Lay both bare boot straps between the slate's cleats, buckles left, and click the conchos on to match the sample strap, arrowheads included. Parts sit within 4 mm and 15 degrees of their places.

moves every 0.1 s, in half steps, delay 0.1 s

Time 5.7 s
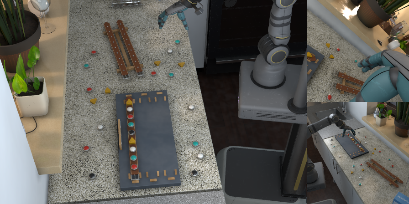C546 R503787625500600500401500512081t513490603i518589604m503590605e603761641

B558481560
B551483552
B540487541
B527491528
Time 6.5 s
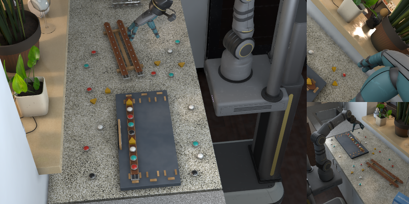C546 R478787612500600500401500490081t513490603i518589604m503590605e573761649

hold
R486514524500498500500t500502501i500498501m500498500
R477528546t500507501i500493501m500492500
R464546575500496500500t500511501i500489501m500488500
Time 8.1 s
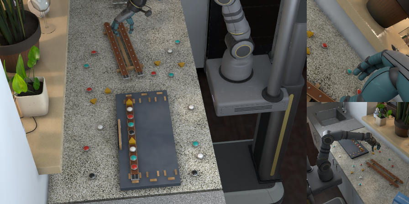C546 R453821663501600500402500479042t513513604i518567606m503568605e553764650

R454588593500494500500
R457592590500494500500
R460598582501492502500
R468602569501494502500
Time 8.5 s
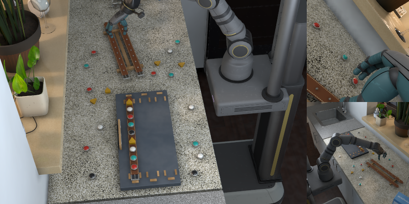C546 R445836679501600500403501475044t513512604i518568606m503568605e538771655

R474600554501494502500
R482582534
R490562517
R498536505
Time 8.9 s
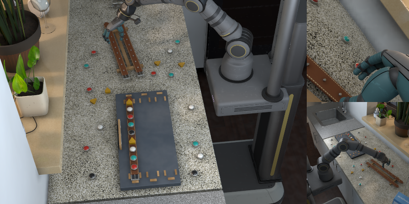C546 R440851689501600500404501472044t513512604i518568606m503568605e528781662

hold
hold
hold
hold
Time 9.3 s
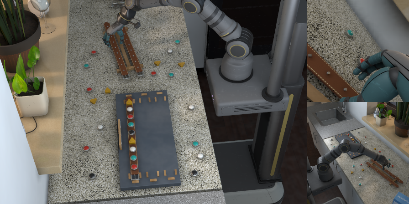C546 R440858690500600500404500471044t513512604i518568606m503568605e527782664

hold
hold
R497498499
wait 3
R502512499
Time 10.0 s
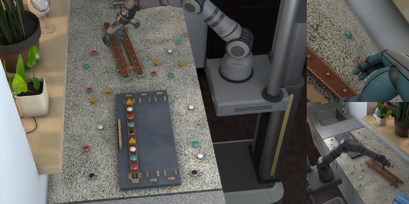C546 R440857690500600500404500471044t513512604i518568606m503568605e527782663

R504522500
R504530500498500501500
R503528501t500503500i500497500m500497500
R500524500t500509500i500492500m500492500
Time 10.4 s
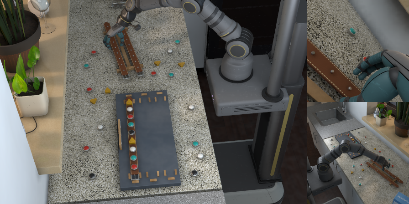C546 R440861690500600500404500471044t513512604i518568606m503568605e526783664

R500518500t500512500i500488500m500488500
Rt500511500i500487500m500488500
Ri500494500
Rt500503499i500498499m500500499
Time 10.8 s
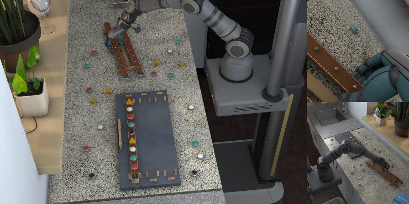C546 R440864690500600499404499471026t513519605i518558606m503558606e526784665

Rt501509497i500495498m500499498
Rt501514496i499492497m500497498
hold
Rt501514497i500491498m500495499
R500498500
R500486496
R504472485
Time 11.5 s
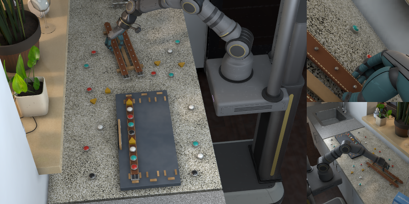C546 R440864690500600499404500471025t513520604i518558605m503558605e526784665

R514462452500502500500
R525462419500504500500
R534462390e549444438
R537464378500504500500
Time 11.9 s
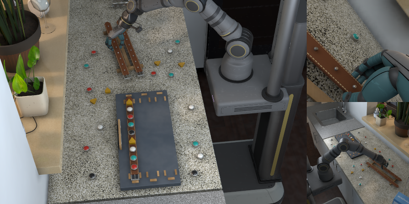C546 R442859683500600499404499472025t513520604i518558606m503558605e529779661

R538468374499506498500
R539476371499506498500
R540486368499506498500
R539492366500504500500
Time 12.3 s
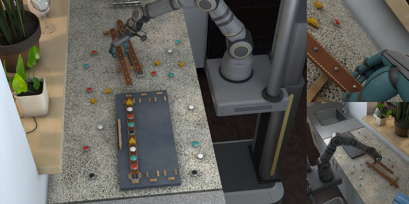C546 R449853662500600500403500476025t513520604i518558606m503558605e539770650

R541496366500504500500
R540498368499506498500
R540498368499506498500
R540498368499506498500
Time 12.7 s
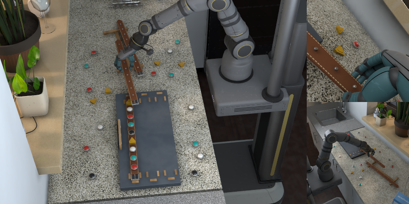C546 R456853638500600500402500478025t513520604i518558606m503558605e548766643

R539498366
R539498366498506501500
R539498366498506501500e532506431
R541498366500506500500e536512425
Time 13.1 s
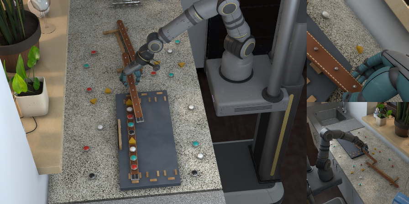C546 R462852618500600500402500481025t513520604i518558606m503558605e554765635

R542500365499506498500e536518420
R541500366500506500500
R541502366
R539504366498504501500
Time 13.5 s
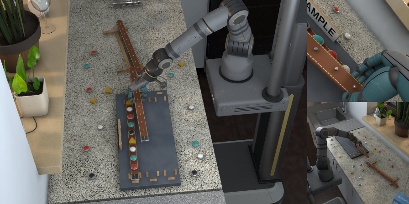C546 R470852592500600499401500485025t513520604i518558606m503558605e560768622

R539512371498506501500
R536518381
R530522401500504500500
R524522426
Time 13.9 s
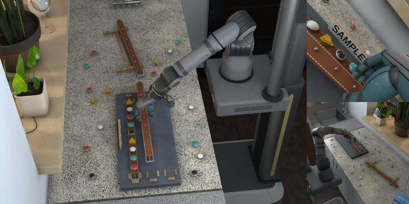C546 R476854570500600499401500489025t513520604i518558606m503558605e566775609

R512518459
R505514482
hold
hold
